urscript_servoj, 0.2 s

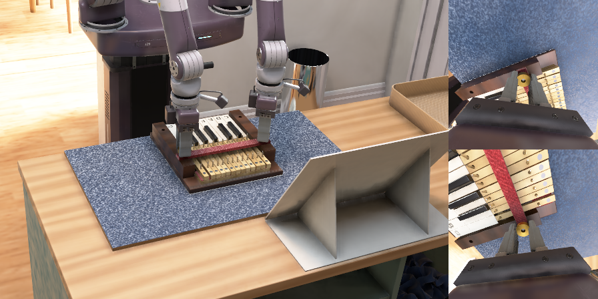R joints -10 34 33 85 0 28 110, 466 -115 949, 0 0 -100, 99 -17 0, 25. L joints -11 33 36 82 1 29 -112, 466 107 948, 0 -1 -100, 85 -53 0, 25. Torso joints 810. Base. Camera 1899 -732 1919, -76 39 -53, 42 91 6
servoj([-0.1831, 0.5985, 0.5673, 1.4758, 0.0006, 0.4936, 1.9257]) # right
rq_move(187) # right
servoj([-0.1953, 0.5786, 0.6214, 1.4268, 0.0107, 0.5091, -1.9464]) # left
rq_move(187) # left
set_torso([0.810])
set_base([0.000, 0.000, 0.0000])

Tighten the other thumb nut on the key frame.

servoj([-0.1849, 0.5966, 0.5689, 1.4779, -0.0014, 0.4925, 2.4090]) # right
rq_move(254) # right
servoj([-0.1961, 0.5847, 0.6156, 1.4225, -0.0060, 0.5172, -2.4110]) # left
rq_move(255) # left
set_base([0.000, 0.000, -0.0001])
